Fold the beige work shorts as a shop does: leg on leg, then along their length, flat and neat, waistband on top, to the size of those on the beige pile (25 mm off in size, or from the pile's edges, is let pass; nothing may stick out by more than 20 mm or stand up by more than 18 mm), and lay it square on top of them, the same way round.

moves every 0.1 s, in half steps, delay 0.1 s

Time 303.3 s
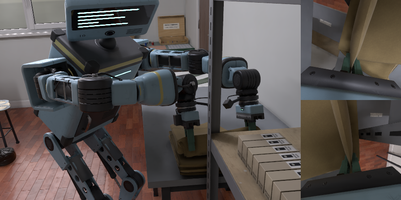C520 R529621461506595468517468407008e460560439 L582621470505595469484532593008e550568559

R500504497497500500500 L500502497497500500500
R499500498 L500502497
hold
hold
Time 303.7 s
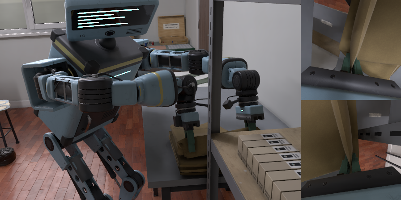C520 R528622460506594466517466407008e460560439 L582622470506594467484533593008e551568559

R499502498500500500508 L502500499499500498515
L502500499499500498508
R500500500
hold
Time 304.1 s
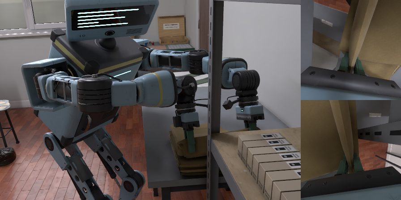C520 R528622460506594467516466407016e460560439 L583622470506594467484534593016e551568560

hold
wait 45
R500500500500500500504 L500500500500500500504
R502500499
R500500497500500500512 L500500497500500500512
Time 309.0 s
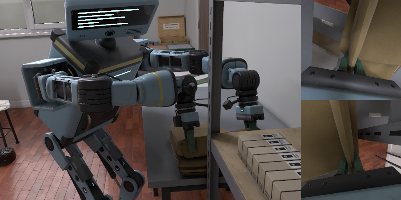C520 R528622460506594466517466407017e460560439 L583622470506594467484534593017e551568560

R501498494497500500500 L501498494497500500500
R503496490494500499514 L500496490494500499514
R503494488492500499500 L503496488492500499500
R502494486492500499512 L502496486492500499512
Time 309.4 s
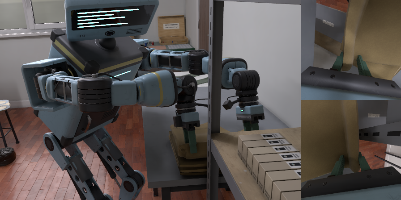C520 R529621459506593465516464408046e460560439 L583621468507593465484536592046e551568559

R502496486492500499500 L503496488492500499500
R503496488490500497504 L502496489492500499505
R503496490490500497500 L503496490492500499500
R501498494493500498500 L502496493492500499500e506494508
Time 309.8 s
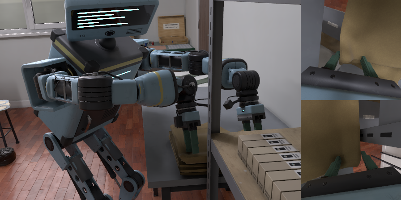C520 R529620456507591458516458411062e460559440 L583620466507591459484542590063e551569560

R500498497
R500500497498500501500
L499500498
hold
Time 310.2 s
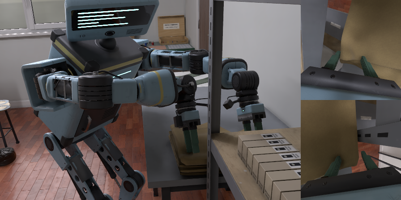C520 R529620455508589455516455412062e460559440 L583620465508589456485545588063e552568561

hold
hold
R498500501
L501500502
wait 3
R498494501 L500494500500500500503
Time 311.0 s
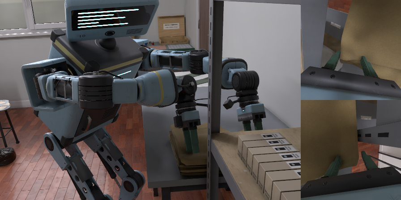C520 R529620455508589455516455412062e460559440 L583620465508589456485545588063e552569561

R500488503500500500504 L499488498500500500509
R500482503e498484501 L499482498
R500480503 L500480497500500500507
R498476504 L502478499
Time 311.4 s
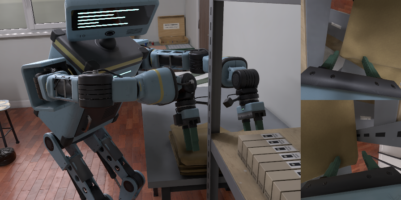C520 R529618455508589455516455412066e460557440 L583618465508589456485545588072e551567561

R496476505502500499504 L500478500500500500503
R498472507504502499500 L501472502503500500500
R497472510507502502505 L501472504508502501504
R498472514507502502500 L500470507510502503500
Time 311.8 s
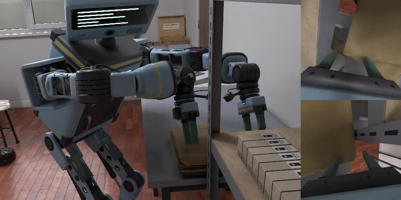C520 R529612457508590457515456411070e459554440 L583613465508590456484545588082e551565560

R496472518508502501506 L500470510508502501505
R496470521510502503500 L502470516510502500500
R496470521510502503504 L500470517511502502500
R494472522511502502500 L500470517511502502500
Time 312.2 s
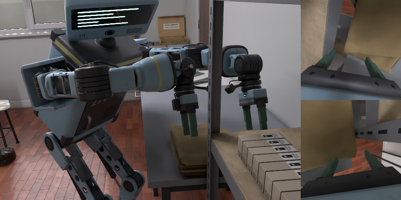C520 R528606460506592462515462409081e459552441 L584606467506593463486538591091e549561558

R494474522511502502503 L500472517511502502503
R494474522511502502500e498484504 L500472520511502502500
R495474524511504502500 L500474520514504502500
R495474526512504503500 L501476522514504502500
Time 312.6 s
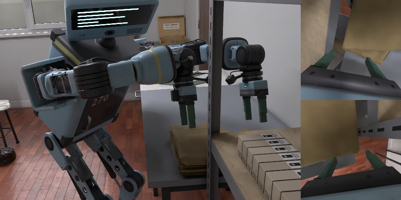C520 R527600465505595470514470406088e459549441 L584600471505595470487530594094e547557555

R495474526514502502505 L500474523511502502503
R497478525513502500500 L502478526513502500500
R497478525511504502500 L502478526513502500500
R495480526511504502500 L500482523512502503500
